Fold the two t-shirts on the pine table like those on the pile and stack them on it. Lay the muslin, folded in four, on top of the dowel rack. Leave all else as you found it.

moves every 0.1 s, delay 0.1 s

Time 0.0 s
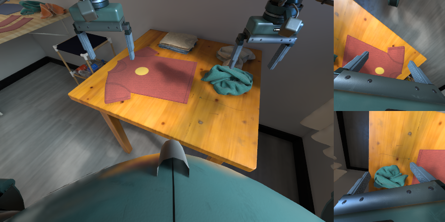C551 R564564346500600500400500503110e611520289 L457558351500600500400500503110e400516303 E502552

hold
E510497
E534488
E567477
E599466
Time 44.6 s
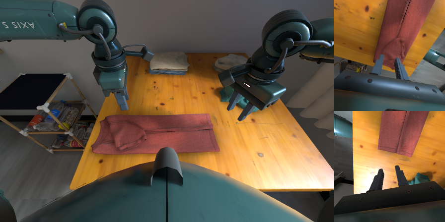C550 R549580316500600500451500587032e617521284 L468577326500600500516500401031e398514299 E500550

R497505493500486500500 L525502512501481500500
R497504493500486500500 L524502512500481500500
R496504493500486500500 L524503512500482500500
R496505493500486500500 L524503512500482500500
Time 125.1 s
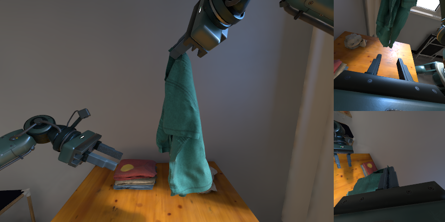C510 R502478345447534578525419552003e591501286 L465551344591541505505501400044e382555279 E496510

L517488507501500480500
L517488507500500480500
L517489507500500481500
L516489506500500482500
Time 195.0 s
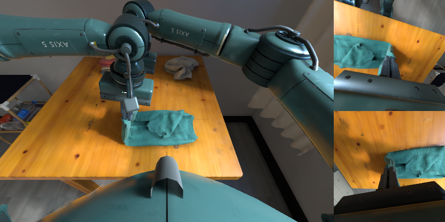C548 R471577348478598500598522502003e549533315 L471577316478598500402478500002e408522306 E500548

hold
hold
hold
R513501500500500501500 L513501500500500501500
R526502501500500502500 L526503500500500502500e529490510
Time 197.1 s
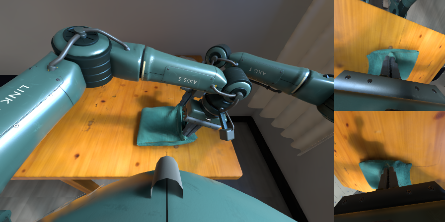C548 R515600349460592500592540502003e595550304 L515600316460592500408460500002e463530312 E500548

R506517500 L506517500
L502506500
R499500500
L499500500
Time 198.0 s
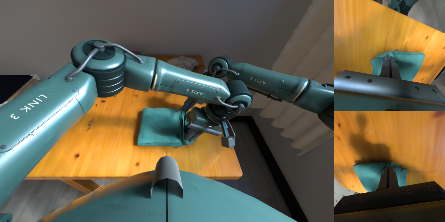C548 R516606349458591500591542502004e598554301 L516606316458591500409458500003e468535311 E500548

hold
hold
hold
hold
R505502500500500492500 L505501500500500492500
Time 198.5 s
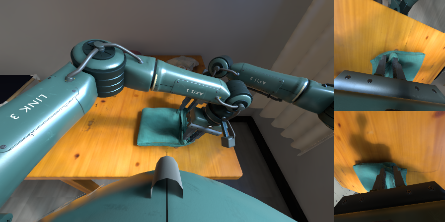C548 R516606349458591500591542502022e598554301 L516606316458591500409458500018e468535311 E500548

R509503500500500484500 L510502500500500484500
R511503500500500481500 L511502500500500481500
R514503500500500481500 L514503500500500481500
R517503500500500482500 L517503500500500481500
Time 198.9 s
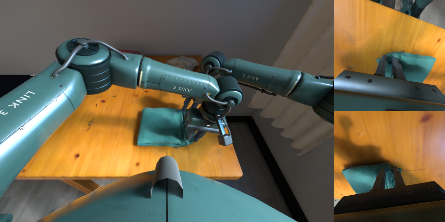C548 R521608349479598500598521502022e594551305 L521607316479598500402479500018e461535313 E500548

R518500500500500483500 L518501500500500482500
R517491500500500488500 L516492500500500489500
R514482500500500494500 L513482500500499495500
R513478500500498498500 L506478500500497499500
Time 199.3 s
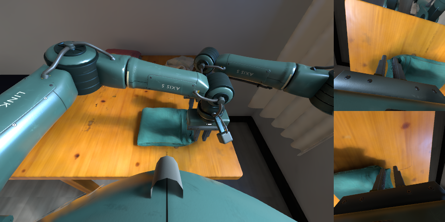C548 R528605349500600500600500502022e590546307 L528605316499600500400499500018e454537314 E500548

R512479500500494500500 L497479501500494500500
R513481501500488500500 L487481502500489500500
R514482502500484500500 L481482502500484500500
R514482502500482500500 L477483502500481500500
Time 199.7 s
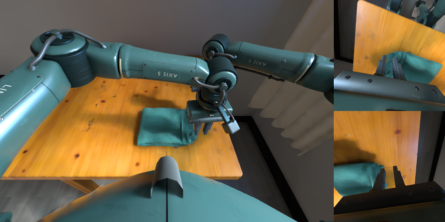C548 R533597350500600501599500515022e594542306 L525596317500600500401500487018e452532315 E500548

R515483502500482500500 L476483503500481500500
R516483502500482500500 L475483503500481500500e476485499
R516483501500482500500 L475483502500481501500
R515483501500481500500 L476483502499482501500
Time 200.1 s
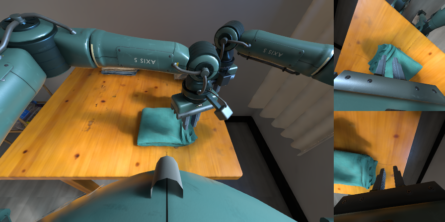C548 R540589350500600500591500540022e598538303 L515589318500600501409501460018e441527315 E500548

R515483501500482500500 L476483503500482500500
R513486501500483500500 L474487504500481500500
R512489500500483499500 L474490504500481500500
R509492499500484499500 L474494505500482500500
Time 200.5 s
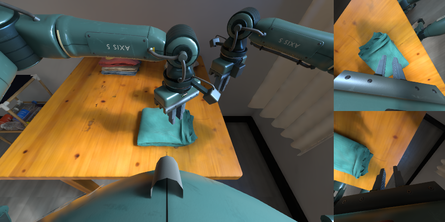C548 R546582351500600500577500563022e602535301 L504583319500600500423500436018e430522313 E500548

R508494498500486500500 L474497506500482500500
R507496497500486500500 L474500506500481501500
R506497497500486500500 L474500506500481501500
R506497497500486500500e505497496 L473500506500482500500
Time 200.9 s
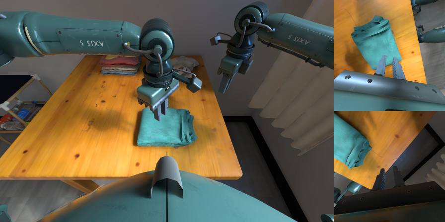C548 R549580350500600500561500579022e604534299 L493581321500600500444500417018e419521311 E500548

R506497497500486500500e504494496 L472500506500482500500
R506497497500486500500e504497496 L473501506500481500500e476498489
R506497497500487500500 L473500506499481500500
R506497497500486500500 L474499507500482500500
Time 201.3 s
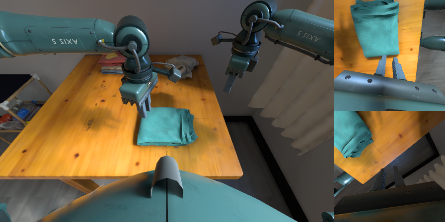C548 R552578349500600500543500590022e606533297 L481581324501600500470500405018e409521306 E500548

R506498496500486499500 L473501506500482501500
R506497497500486500500 L473500507500482501500
R507497497500486500500 L473500506500481500500
R507497497500486500500 L473500506500481500500
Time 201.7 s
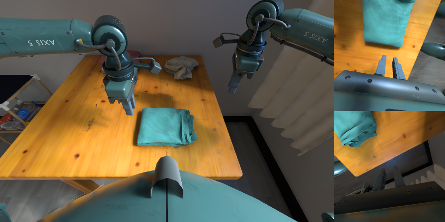C548 R555577347500600500523500597022e608533296 L469581327500600500497500400018e400521301 E500548

R505497497500487500500 L475500506500483500500
R503498498500492500500 L484500504500489500500
hold
hold
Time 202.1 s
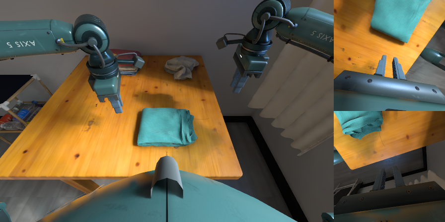C548 R557576346500600500508500600022e610533294 L460581329501600500518500402018e393522296 E500548

hold
R482506492500499500508 L494500501500494501530
R464512484 L487500502500488501500
R455515480500498499500 L484500503500486500500
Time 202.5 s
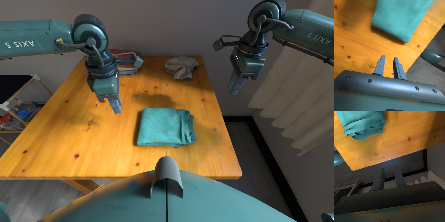C548 R552578344500600500507500600029e609533295 L459581329500600500523500403027e392522296 E500548

R456514481500498500500 L484500502500486500500
R457515481499497500500 L485500502500485500500
R457515481e477503516 L485500503500485500500e491498491
R456514481500498501500 L484500503500486500500e492498491
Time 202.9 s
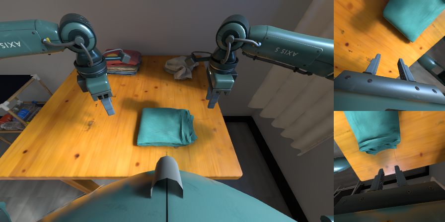C548 R533585336501600500504500600030e601536301 L452581330500600500544500410048e388523292 E500548

R457514481500497501500 L485500502500486500500e491501491
R460515482 L486501502500486500500e492502492
R466517485500498500500 L488501502500485500500e494500493
R476520489 L493501502500485500500
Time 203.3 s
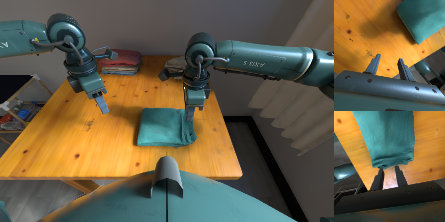C548 R515591328500600500501500600030e589538308 L445582331500600500562500422048e384523288 E500548

R486522492 L498501501500485500500
R490524494 L500502501500485500500
R491524495 L500502501500484501500
R494523496 L500502501500484501500
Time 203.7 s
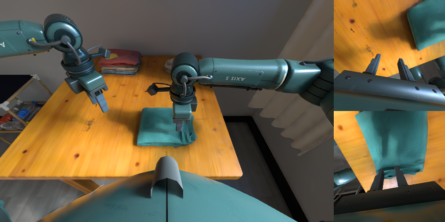C548 R508600324500600500500500600030e583542311 L444582332501600500579499438048e383522287 E500548

R499519496 L501502500500485500500
R506512498 L502503500500486500500
R512506499 L502503501500488500500
R515502500 L503503501500489500500
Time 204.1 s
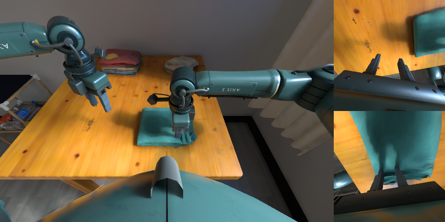C548 R509607323500600500500500600030e582547311 L445583332500600500590500457048e384522288 E500548

R516501500 L504503501500490500500
R516501500 L506502500501490500500
R516501500 L507502501501490500500
R515501500 L507502501500490500500
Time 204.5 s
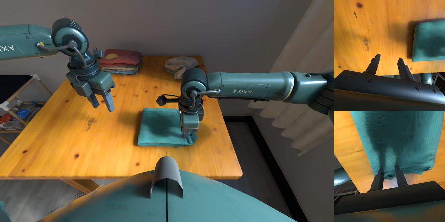C548 R516608323500600500500500600030e589547308 L447584332500600500596500472048e385523289 E500548

R515501500 L506503500500490500500
R515500500 L506503500500491500500
R516500500 L507503500500491500500e506496505
R516499501 L508503501500490499500
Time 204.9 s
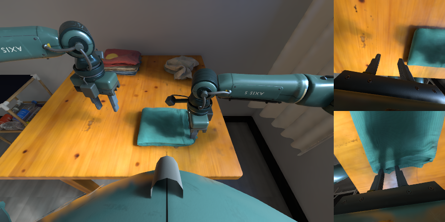C548 R523608323500600500500500600030e594547305 L450585332500600500599500486048e387523291 E500548

R516496501 L510503501500491498500
R515488503 L514506500499494496500
R514481504 L519508500500496493500
R515478505 L520509500500497491500
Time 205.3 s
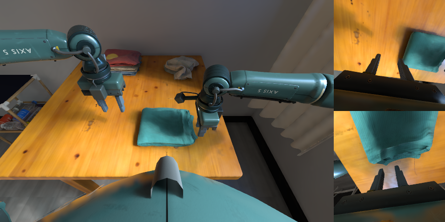C548 R529605324500600500500500600030e600545301 L455588333505600500600495498048e389523293 E500548

R516476506 L520509500500498492500
R520473507 L521511500500499495500
R525469508 L523514500
R528467509 L524515499
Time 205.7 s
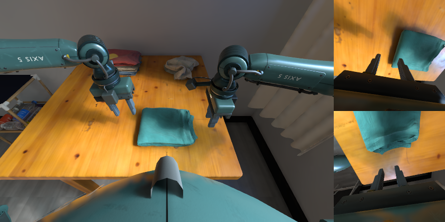C548 R537594326500600500500500600030e606540298 L464592333514599500599486500048e391526296 E500548

R528467509e514482486 L523514499
R527468509 L523514500
R525470508 L521514500
R516481505 L513509500
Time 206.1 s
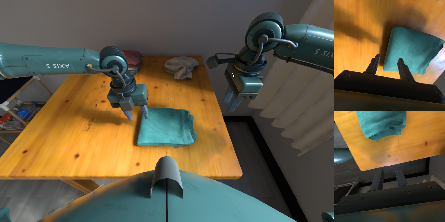C548 R549579330500600500500500600030e612533292 L474599333514599500599486500048e398528302 E500548

hold
hold
hold
hold
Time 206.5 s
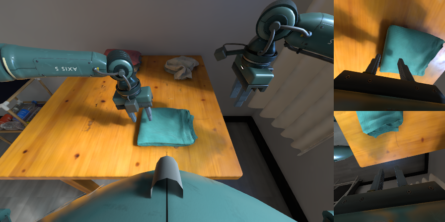C548 R552576331500600500500500600030e614532290 L476600333514599500599486500048e401529304 E500548

hold
L501509500
L501518501e504506503
L501521501e504506503
L501517500
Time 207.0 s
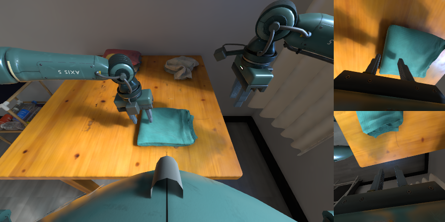C548 R552576331500600500500500600030e614532290 L476604333514599500599486500048e402531304 E500548

L500514500
L500512500
L500510500
L500509500
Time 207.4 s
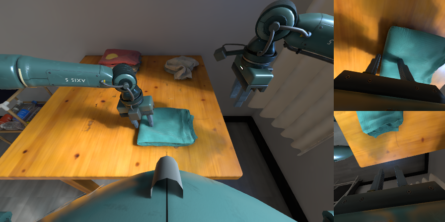C548 R552576331500600500500500600030e614532290 L477610333514599500599486500048e403533305 E500548

L500506500
hold
hold
L501501500500500500494
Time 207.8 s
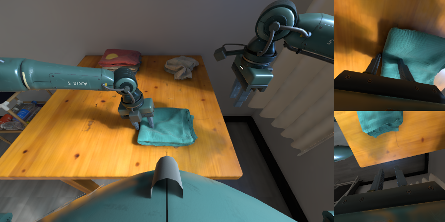C548 R552576331500600500500500600030e614532290 L477612333514599500599486500048e403535305 E500548

L502501500
L503502499500500500494
L503502499
L503502499499500501494
